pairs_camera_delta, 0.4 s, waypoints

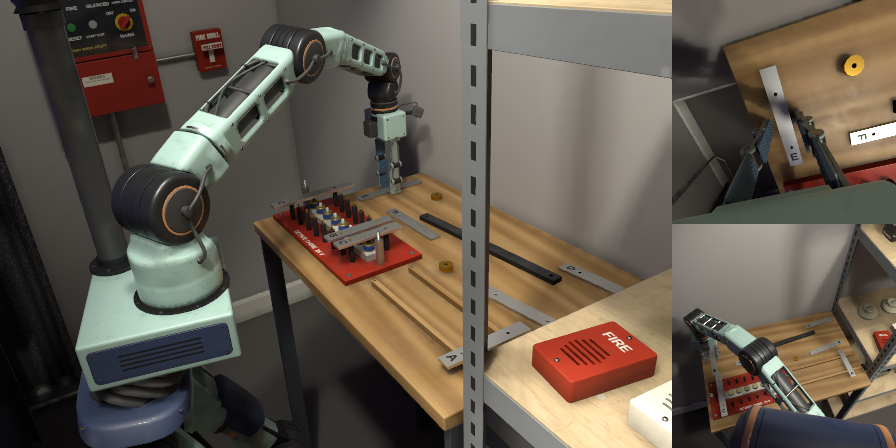R 131 -102 1449, 10 89 44, 45 35 -82, 41. Base. Camera 577, -10 -89 -44

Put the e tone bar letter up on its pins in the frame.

position x=-1 y=+0 z=+0 rotation rx=-0.1 ry=-0.2 rz=+0.0 grip=-25 | base forward=+0 left=+0 turn_left=+0.0
